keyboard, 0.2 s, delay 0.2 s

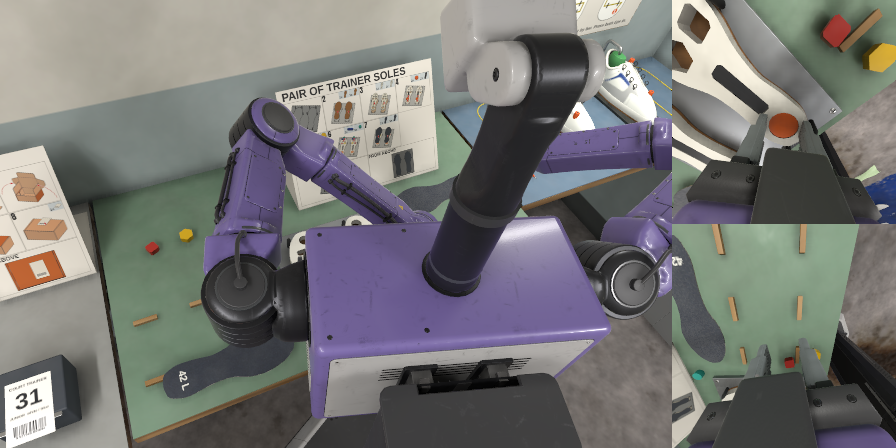R 377 846 667, 0 100 0, 55 0 -84, 42. L 187 922 532, 0 100 0, 84 0 -54, 47. Base. Camera 968, 4 79 61, 100 -5 0

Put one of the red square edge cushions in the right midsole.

R> a6 f4 s3 L> a16 r15 w4
